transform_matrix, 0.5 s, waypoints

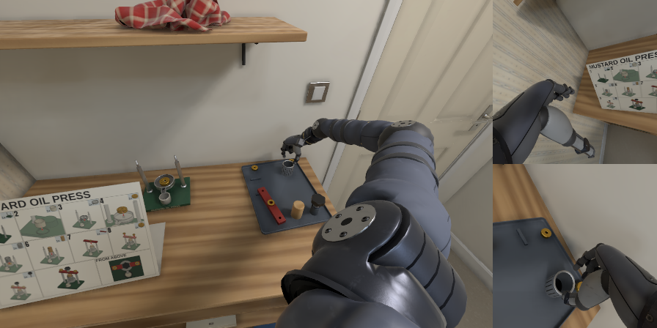R 443 -705 95, 0 0 -100, 100 -9 0, 28, tips 15 17 125, 15 76 126, 6 43 74, -10 40 66, -22 39 59. L 556 253 428, 0 0 -100, -100 0 0, 96, tips 15 12 123, 21 -106 124, 4 -106 125, -13 -107 122, -28 -104 102. Base. Head -47 41. Camera 108 -62 669, 51 -55 -66, -73 -68 0
right matrix: 0.089 0.996 0.004 0.443 0.996 -0.089 0.002 -0.705 0.002 0.004 -1.000 0.095; gripper: 0.028; thumb: 0.015 0.017 0.125; index: 0.015 0.076 0.126; middle: 0.006 0.043 0.074; ring: -0.010 0.040 0.066; little: -0.022 0.039 0.059
left matrix: 0.000 -1.000 0.000 0.556 -1.000 0.000 -0.001 0.253 0.001 0.000 -1.000 0.428; gripper: 0.096; thumb: 0.015 0.012 0.123; index: 0.021 -0.106 0.124; middle: 0.004 -0.106 0.125; ring: -0.013 -0.107 0.122; little: -0.028 -0.104 0.102
base: 0.000 0.000 0.000
head: -0.821 0.716

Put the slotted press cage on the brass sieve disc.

right matrix: 0.090 0.996 0.004 0.443 0.996 -0.090 0.001 -0.705 0.002 0.004 -1.000 0.082; gripper: 0.042; thumb: 0.015 0.007 0.125; index: 0.015 0.086 0.126; ring: -0.010 0.040 0.065; little: -0.022 0.040 0.059
head: -0.819 0.715
